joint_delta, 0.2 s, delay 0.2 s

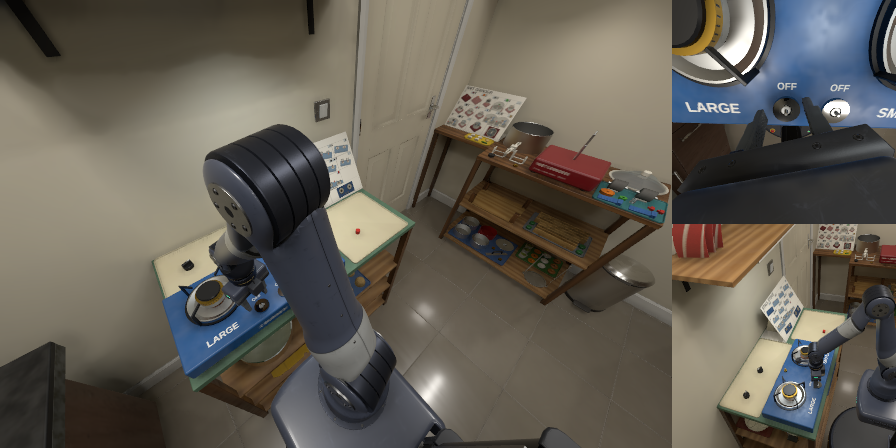R joints -13 26 111 0 44 -6, 392 80 110, 0 0 -100, 32 -95 0, 53. Torso joints 521. Base. Camera 3 101 729, 54 -46 -71, -64 -76 0

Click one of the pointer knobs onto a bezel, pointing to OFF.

R495518324521653680500 B500500500
